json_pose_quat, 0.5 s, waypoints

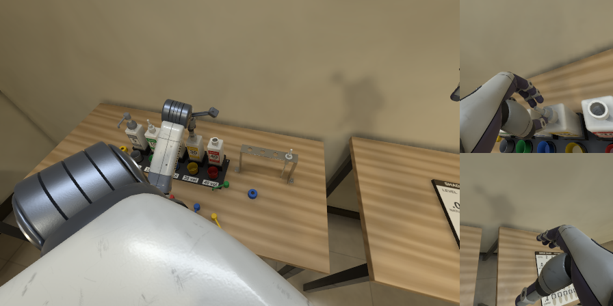R 624 -26 573, 0 0 -100, 100 0 0, 96, tips 15 -12 123, 21 106 124, 4 106 125, -13 107 122, -28 104 102. L 397 538 215, 5 7 -100, -62 -78 -8, 23, tips 15 -28 124, 24 -66 125, 6 -66 126, -10 -40 65, -21 -39 57. Base. Head 44 52. Camera 104 52 774, 44 42 -79, 69 -72 0
{"right": {"position": [0.624, -0.026, 0.573], "rotation": [0.000, 0.707, 0.707, 0.000], "gripper": 0.096, "thumb": [0.015, -0.012, 0.123], "index": [0.021, 0.106, 0.124], "middle": [0.004, 0.106, 0.125], "ring": [-0.013, 0.107, 0.122], "little": [-0.028, 0.104, 0.102]}, "left": {"position": [0.397, 0.538, 0.215], "rotation": [0.039, -0.944, 0.326, -0.014], "gripper": 0.023, "thumb": [0.015, -0.028, 0.124], "index": [0.024, -0.066, 0.125], "middle": [0.006, -0.066, 0.126], "ring": [-0.010, -0.040, 0.065], "little": [-0.021, -0.039, 0.057]}, "base": [0.000, 0.000, 0.000], "head": [0.766, 0.911]}

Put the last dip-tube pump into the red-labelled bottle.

{"left": {"position": [0.427, 0.487, 0.257], "rotation": [0.038, -0.942, 0.332, -0.014], "index": [0.024, -0.067, 0.125], "little": [-0.021, -0.039, 0.059]}}
